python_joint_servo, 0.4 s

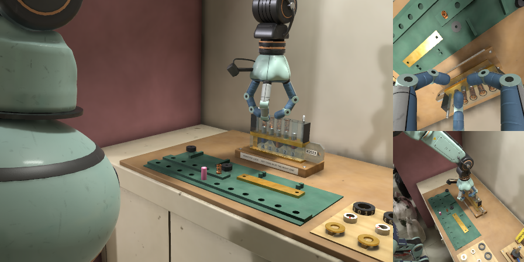R joints 3 37 97 1 38 -30, 504 -27 123, -1 0 -100, 89 45 -1, 32, tips 0 -24 133, 21 12 133, -21 12 133. Torso joints 275. Base. Camera -265 -565 341, 68 68 -26, 71 -70 1
arm.servo_j([0.052, 0.648, 1.699, 0.013, 0.666, -0.525])
arm.gripper.move(0.032)
arm.move_thumb(0.000, -0.024, 0.133)
arm.move_index(0.021, 0.012, 0.133)
arm.move_middle(-0.021, 0.012, 0.133)
torso.move(0.275)
base.move(0.000, 0.000, 0.000)

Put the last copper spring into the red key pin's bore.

arm.servo_j([0.004, 0.580, 2.006, 0.015, 0.428, -0.521])
arm.move_index(0.022, 0.013, 0.133)
